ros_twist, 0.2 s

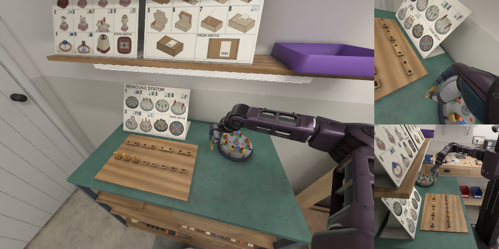R 510 -176 998, -16 16 -97, 98 12 -14, 5, tips 13 26 104, 13 52 105, 5 37 56, -8 34 50, -18 34 45. Base. Head -7 39. Camera 136 -14 1419, 77 -10 -63, -13 -99 0

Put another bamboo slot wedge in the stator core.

twist: {linear: {x: 0.005, y: -0.182, z: 0.004}, angular: {x: 0.00, y: 0.09, z: -0.72}}
gripper: {position: 0.000}
thumb: {thumb_x: 0.000, thumb_y: 0.000, thumb_z: 0.000}
index: {index_x: 0.000, index_y: 0.000, index_z: 0.000}
middle: {middle_x: 0.000, middle_y: 0.000, middle_z: 0.000}
ring: {ring_x: 0.000, ring_y: 0.000, ring_z: 0.000}
little: {little_x: 0.000, little_y: 0.000, little_z: 0.000}
cmd_vel: {linear: {x: 0.000, y: 0.000}, angular: {z: 0.00}}
head: {pan: 0.00, tilt: 0.00}
